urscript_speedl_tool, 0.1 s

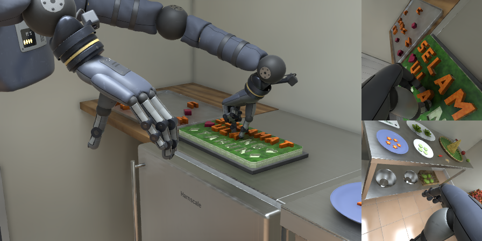R -76 259 713, 0 100 0, 98 0 -21, 96, tips 15 -12 123, 21 106 124, 4 106 125, -13 107 122, -28 104 102. L 153 466 1369, -15 98 -10, 55 0 -83, 7, tips 16 -31 125, 15 -62 126, 7 -45 63, -10 -43 55, -22 -42 50. Base. Camera 510, 0 30 95, 100 2 0

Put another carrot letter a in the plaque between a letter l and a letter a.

speedl(in_tool([0.000, 0.000, 0.000, 0.00, 0.00, 0.00]), a=5) # right
rq_move(0) # right
set_thumb([0.000, 0.000, 0.000]) # right
set_index([0.000, 0.000, 0.000]) # right
set_middle([0.000, 0.000, 0.000]) # right
set_ring([0.000, 0.000, 0.000]) # right
set_little([0.000, 0.000, 0.000]) # right
speedl(in_tool([0.000, 0.000, 0.000, 0.00, 0.00, 0.00]), a=5) # left
rq_move(234) # left
set_thumb([-0.001, 0.046, 0.005]) # left
set_index([-0.005, -0.042, 0.006]) # left
set_middle([0.000, 0.000, 0.000]) # left
set_ring([0.000, 0.000, 0.000]) # left
set_little([0.000, 0.000, 0.000]) # left
set_base([0.000, 0.000, 0.00])
